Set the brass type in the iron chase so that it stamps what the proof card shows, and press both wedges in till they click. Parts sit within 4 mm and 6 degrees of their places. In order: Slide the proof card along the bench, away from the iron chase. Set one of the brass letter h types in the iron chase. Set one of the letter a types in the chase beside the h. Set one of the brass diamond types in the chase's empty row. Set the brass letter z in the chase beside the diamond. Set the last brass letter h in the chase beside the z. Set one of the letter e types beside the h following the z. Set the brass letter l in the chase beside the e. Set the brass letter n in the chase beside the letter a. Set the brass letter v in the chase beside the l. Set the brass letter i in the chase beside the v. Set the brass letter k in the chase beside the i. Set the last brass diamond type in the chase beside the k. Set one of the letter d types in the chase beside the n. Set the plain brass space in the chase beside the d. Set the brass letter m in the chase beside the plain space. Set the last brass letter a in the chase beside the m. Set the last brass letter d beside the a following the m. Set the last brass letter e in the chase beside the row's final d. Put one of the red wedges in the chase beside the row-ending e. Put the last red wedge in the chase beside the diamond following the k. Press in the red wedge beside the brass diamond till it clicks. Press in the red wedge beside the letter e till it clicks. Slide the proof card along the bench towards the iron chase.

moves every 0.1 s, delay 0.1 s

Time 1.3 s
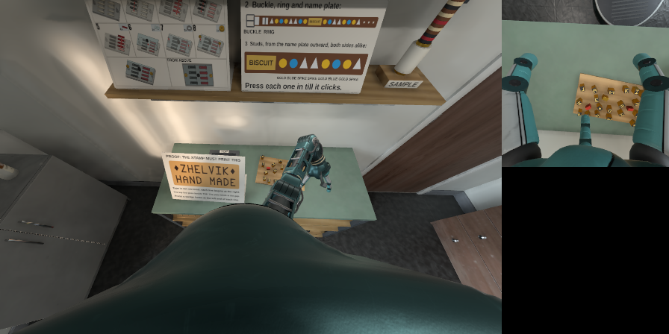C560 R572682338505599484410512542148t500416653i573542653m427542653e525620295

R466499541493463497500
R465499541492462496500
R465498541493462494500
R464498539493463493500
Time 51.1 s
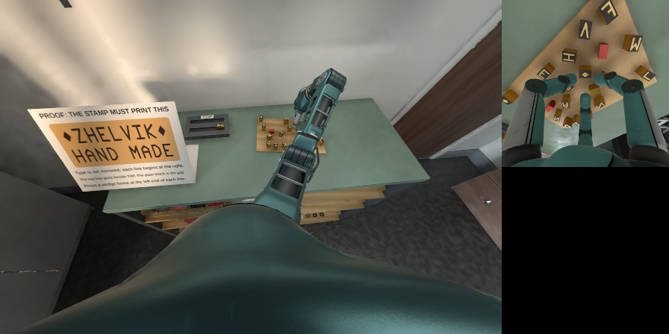C560 R554630383500600499531499405032t500476653i521512652m479512652e532597312

hold
R500504500
R499508500
R499510500
R500510500
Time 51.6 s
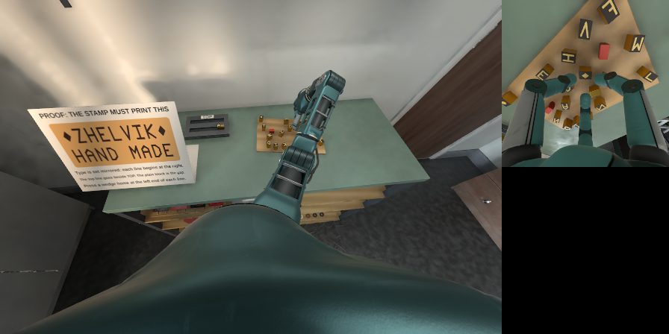C560 R554632383500600500531500405032t500476653i521512652m479512652e531598312

R500509500501500500500
R500508500t500503500i498499500m502499500
R500505500t500505500i496497500m504497500
R500503500t500505500
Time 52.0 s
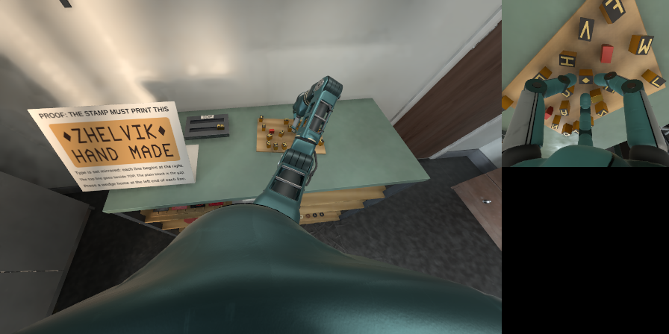C560 R554635383500600500531500405031t500476653i521512653m479512652e531600311

Rt500504500i496497500m504497500
R500501500t500503499i495497498m504498498
Rt500507496i490494494m508495495
Rt500510494i487492492m511494493
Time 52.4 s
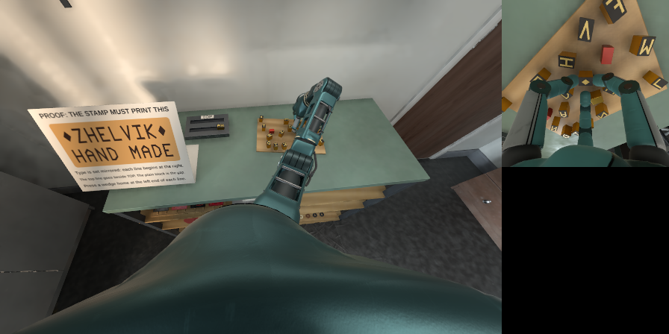C560 R554636383500600500531500405023t500480653i518510653m484509652e531601311

Rt500510495i488493493
Rt500511496i487493494m506496497
hold
R500496500m501499500
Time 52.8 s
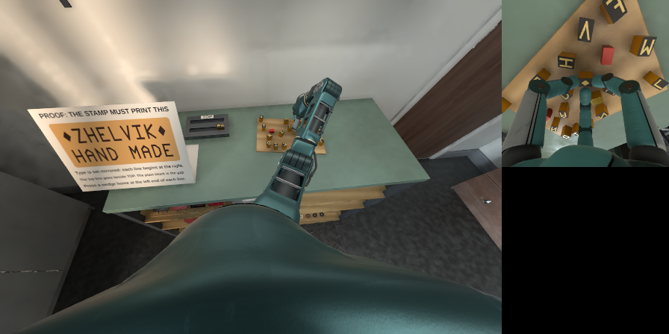C560 R554636383500600500531500405013t500481652i517510652m494503646e531601311

R500492500
R500484500
R499478500500499499500
R497476502500494496500
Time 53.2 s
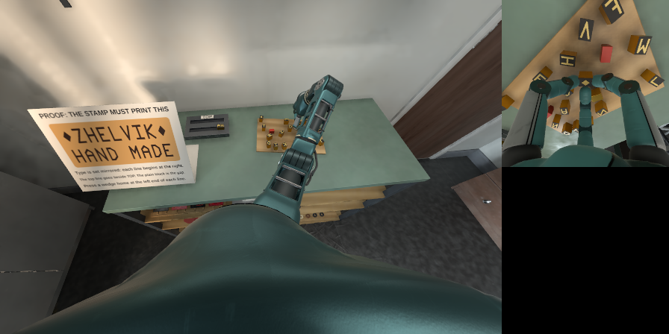C560 R554633383500600500531500405013t500481652i517510652m495503646e531599311

R493480505500487492500
R489488509501480487500
R486494511502474484500
R484497513502471483500
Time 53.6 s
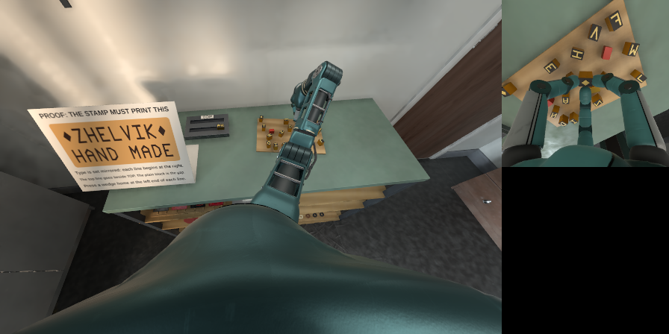C560 R552625385511599502547497412013t500481652i517510652m495503646e529596314

R483497514501469483500
R483498514501469483500
R483498515502469484500
R483499515502469484500
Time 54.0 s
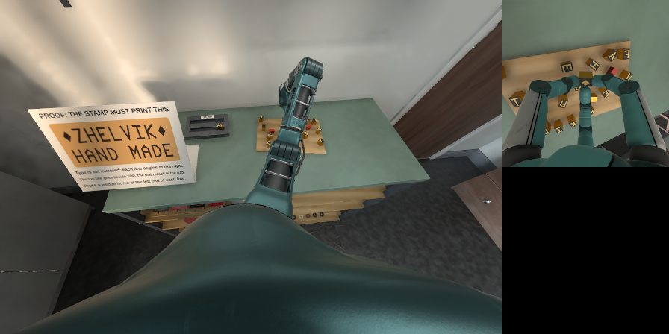C560 R545624391532594514578482440013t500481652i517510652m495503646e522597317

R482498514502469484500
R481499514501469484500
R481499514501469484500
R480499514501468484500
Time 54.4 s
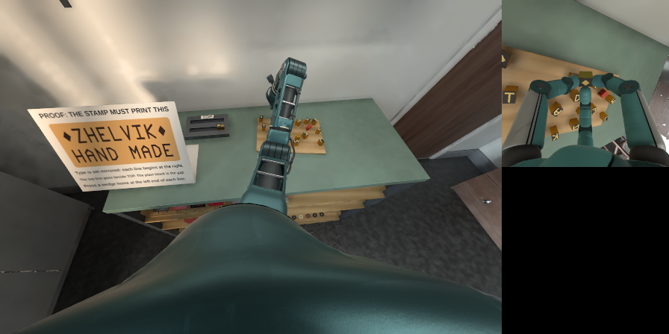C560 R538623398543584533590463478013t500481652i517510652m495503646e515598318

R480499514501468484500
R479499513501468484500
R479500512501469485500
R479499511501469485500
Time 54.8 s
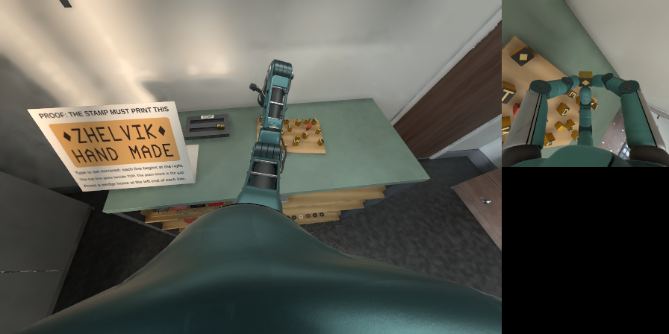C560 R530623404541573554580443518013t500481652i517510652m495503646e510600318

R479499511500468485500
R478499510500468485500
R477499510500468485500
R476499508500468485500
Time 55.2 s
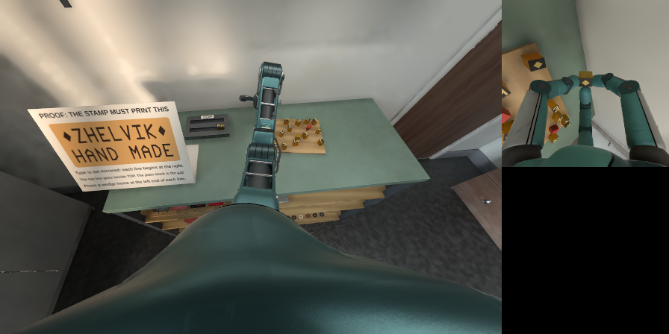C560 R521622410527566571550428548013t500481652i517510652m495503646e506600318

R476498507500468485500
R476499505500468485500
R476499504499468486500
R477499502499468485500
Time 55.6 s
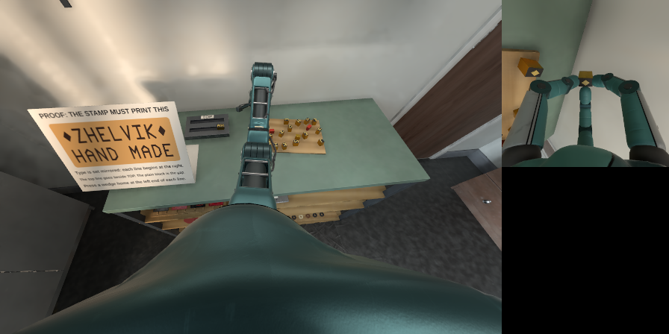C560 R510622413506562578507422562013t500481652i517510652m495503646e503600319

R477498501499468485500
R476498499499468485500
R476498499498468485500
R477499497498468485500
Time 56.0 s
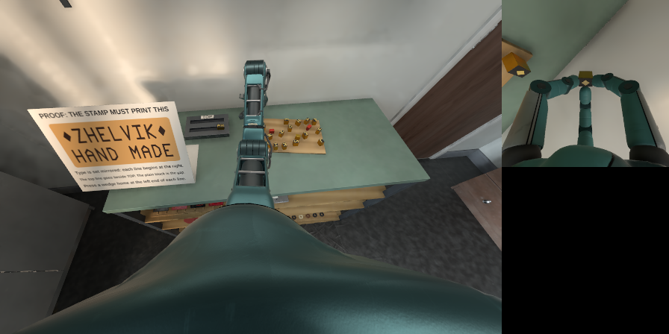C560 R499622413483565574462426556013t500481652i517510652m495503646e500598320

R477499496498468485500
R478499495498469485500
R478498495498469485500
R479499494498468484500
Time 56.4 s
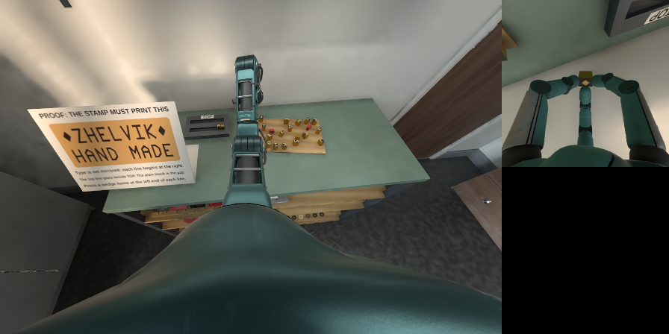C560 R489621412467573560426440531013t500481652i517510652m495503646e496595322

R479499493498468484500
R479499492498468484500
R480499492497469484500
R480499492497469484500
